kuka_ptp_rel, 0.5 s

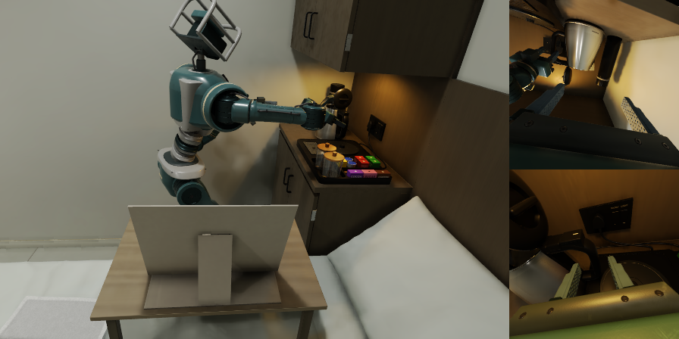R joints 90 37 -98 96 -157 68 89, 664 -185 1040, 89 -15 -42, -18 -98 -2, 50. L joints 2 1 -28 137 -18 -51 14, 466 66 1067, 97 -24 -1, 24 97 0, 104. Torso joints 393. Base. Camera -419 -1254 1494, 45 77 -45, 88 -47 7

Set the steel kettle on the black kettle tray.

R: PTP_REL {A1 -2.74, A2 -5.63, A3 0.21, A4 -11.29, A5 -1.21, A6 -1.07, A7 1.14}
R: GRIP(6.1)
